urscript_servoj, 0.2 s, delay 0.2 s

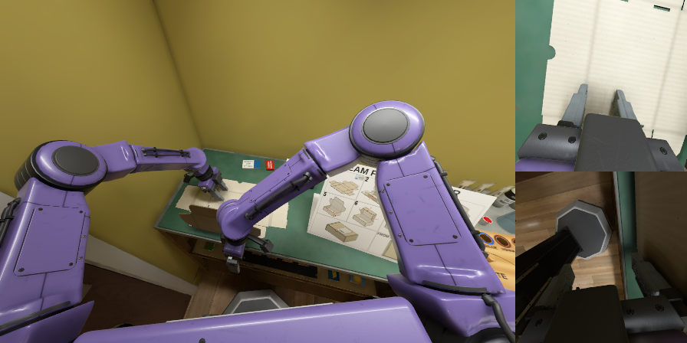R joints 116 2 57 117 -55 -57 41, 286 37 924, -10 3 -99, 95 -30 -10, 93. L joints 108 16 30 77 -5 -52 -81, 548 112 878, -11 -36 -93, -96 29 0, 43. Torso joints 805. Base. Head -5 50. Camera 124 -7 1517, 64 -6 -77, -9 -100 0
servoj([2.0272, 0.0417, 0.9928, 2.0474, -0.9611, -0.9962, 0.7108]) # right
rq_move(2) # right
servoj([1.8905, 0.2780, 0.5272, 1.3355, -0.0831, -0.9022, -1.4180]) # left
rq_move(137) # left
set_torso([0.805])
set_base([0.000, 0.000, 0.0000])
set_head([-0.0872, 0.8734])

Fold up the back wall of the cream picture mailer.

servoj([1.9059, 0.0267, 0.9277, 1.9750, -1.0458, -0.9414, 0.6635]) # right
rq_move(1) # right
servoj([1.8654, 0.2733, 0.5294, 1.3150, -0.0832, -0.9047, -1.4275]) # left
set_base([0.000, 0.000, 0.0003])
